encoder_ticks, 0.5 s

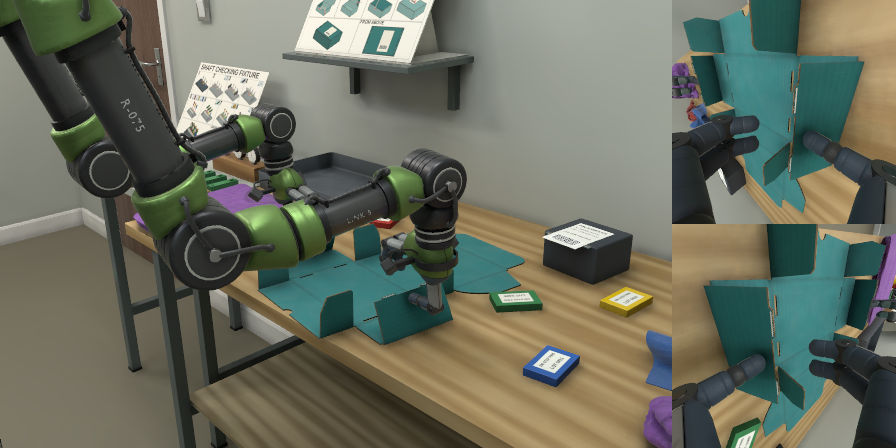R joints 5 13 87 2 -95 -95, 563 -164 69, 6 66 -75, -6 75 66, 42, tips 0 -27 129, 12 32 131, -12 32 131. L joints 2 12 88 2 -95 -91, 561 142 68, 7 -66 -74, 5 75 -66, 42, tips 0 27 129, 12 -32 131, -12 -32 131. Torso joints 676. Base. Camera -68 -1004 575, 48 80 -35, 85 -53 -4
2101,2198,3035,2067,967,969,42,0,-27,129,12,32,131,-12,32,131,2071,2189,3045,2068,969,1007,42,0,27,129,12,-32,131,-12,-32,131,676,0,0,2048

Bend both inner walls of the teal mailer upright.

2072,2185,3027,2074,1001,998,55,0,-39,131,12,33,131,-12,33,131,2038,2180,3035,2069,999,1038,54,0,40,132,12,-32,131,-12,-32,131,676,0,0,2048
